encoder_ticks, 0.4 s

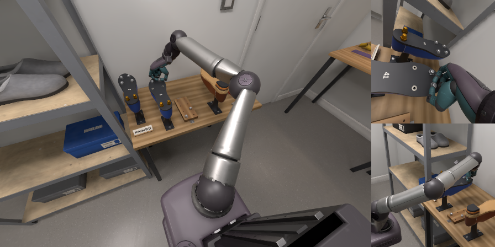R joints 44 61 81 62 -35 69 -44, 660 -9 169, 0 0 -100, 53 85 0, 4, tips 19 33 106, 19 60 108, 7 43 69, -10 41 61, -21 40 55. Torso joints 508. Base. Camera 11 122 626, 56 -25 -79, -40 -91 0
2552,2737,2974,2749,1646,2835,1545,4,19,33,106,19,60,108,7,43,69,-10,41,61,-21,40,55,508,0,0,2048

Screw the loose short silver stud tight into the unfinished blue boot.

2529,2479,2730,2972,1558,2544,2236,0,19,40,102,20,49,103,7,43,65,-10,41,58,-21,41,53,508,0,0,2048
